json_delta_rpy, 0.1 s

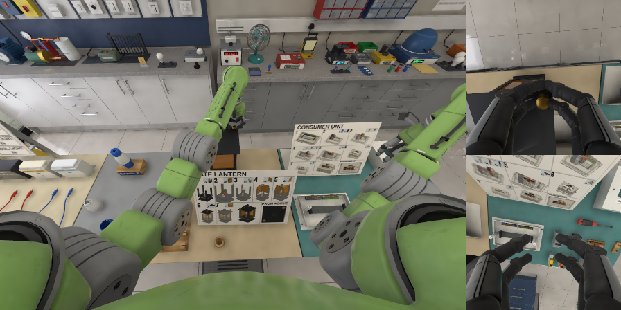R 403 -607 314, 0 1 -100, 19 -98 0, 39, tips 18 -27 147, 18 28 146, -18 28 146, -18 -28 146. L 662 -37 243, 11 -1 -99, -10 -100 0, 0, tips 18 7 143, 18 -3 141, -18 -17 146, -18 15 146. Base. Head -2 56. Camera 106 -6 800, 55 -2 -83, -4 -100 0

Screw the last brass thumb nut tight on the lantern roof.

{"left": {"position": {"x": -0.5, "y": -1.1, "z": 0.2}, "rotation": {"roll": -0.2, "pitch": 0.0, "yaw": -3.3}, "thumb": {"thumb_x": 0.0, "thumb_y": 1.8, "thumb_z": 1.2}, "index": {"index_x": 0.0, "index_y": -2.2, "index_z": 1.3}, "middle": {"middle_x": 0.0, "middle_y": -2.1, "middle_z": 2.1}, "ring": {"ring_x": 0.0, "ring_y": 2.6, "ring_z": 2.1}}}
